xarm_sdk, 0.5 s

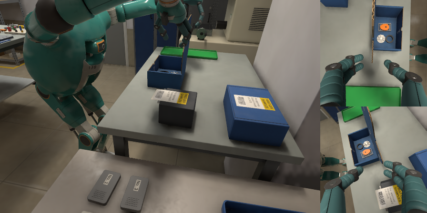R 607 -175 1085, -2 58 -82, 99 -12 -11, 47, tips 0 -33 145, 12 31 146, -12 31 146. L 584 176 1079, 6 -34 -94, -99 -14 -1, 47, tips 0 33 146, 12 -31 146, -12 -31 147. Base. Camera 793 -833 1246, -27 80 -54, 94 34 3
right.set_servo_cartesian([607.4, -175.1, 1085.4, -172.2, -34.4, 78.5])
right.set_gripper_position(314)
right.move_thumb(0.0, -32.6, 145.3)
right.move_index(11.5, 31.1, 146.4)
right.move_middle(-11.5, 31.0, 146.4)
left.set_servo_cartesian([584.2, 175.8, 1079.2, -179.4, -19.9, -82.0])
left.set_gripper_position(318)
left.move_thumb(0.0, 33.0, 145.9)
left.move_index(11.5, -31.2, 146.4)
left.move_middle(-11.5, -31.2, 146.9)
base.move(0.0, 0.0, 0.0)

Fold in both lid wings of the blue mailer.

right.set_servo_cartesian([612.5, -161.7, 1084.4, -177.4, -23.6, 85.9])
right.set_gripper_position(316)
right.move_thumb(0.0, -32.1, 145.8)
right.move_index(11.5, 31.1, 147.1)
right.move_middle(-11.5, 32.0, 147.2)
left.set_servo_cartesian([583.9, 175.7, 1081.7, -179.2, -20.0, -82.0])
left.move_thumb(0.0, 33.2, 146.0)
left.move_index(11.5, -31.0, 146.3)
left.move_middle(-11.5, -31.1, 147.0)
